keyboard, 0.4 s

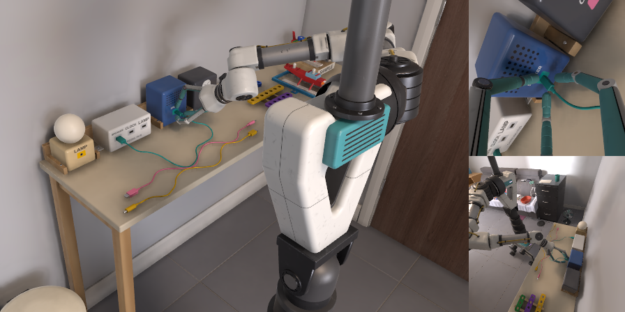R -106 782 1309, -61 63 48, 49 78 -40, 29, tips 0 -21 200, 18 10 200, -18 10 199. Base. Camera 831, 5 58 81, 100 -8 0

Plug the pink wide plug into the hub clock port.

> d11 r19 s15 q1
